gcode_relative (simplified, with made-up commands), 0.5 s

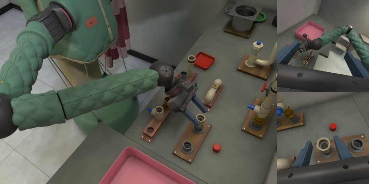R 827 -243 98, 77 0 -64, 0 -100 0, 52. L 642 40 452, 12 -96 -26, -97 -17 18, 110. Base. Camera 954 -723 817, -40 49 -77, 83 56 -8

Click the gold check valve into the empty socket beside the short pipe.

T1 G91 G1 X-91.2 Y15.4 Z53.1
T2 G91 G1 X-0.6 Y0.1 Z0.3
